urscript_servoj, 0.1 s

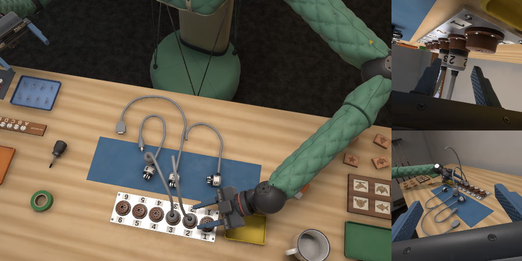R joints 33 43 -8 123 -77 56 -25, 692 -204 1083, 34 94 -7, 94 -34 0, 110. L joints 74 67 -82 93 137 -34 118, 882 383 857, 51 -75 -42, 83 56 0, 46. Torso joints 522. Camera 1019 431 1863, -35 -15 -93, -38 92 0
servoj([0.5703, 0.7450, -0.1360, 2.1412, -1.3432, 0.9840, -0.4349]) # right
rq_move(0) # right
servoj([1.2909, 1.1686, -1.4265, 1.6313, 2.3871, -0.5855, 2.0601]) # left
rq_move(148) # left
set_torso([0.522])

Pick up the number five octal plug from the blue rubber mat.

servoj([0.5723, 0.7451, -0.1364, 2.1399, -1.3427, 0.9847, -0.4340]) # right
servoj([1.3528, 1.1947, -1.4790, 1.6553, 2.3228, -0.6238, 2.1308]) # left
set_torso([0.521])
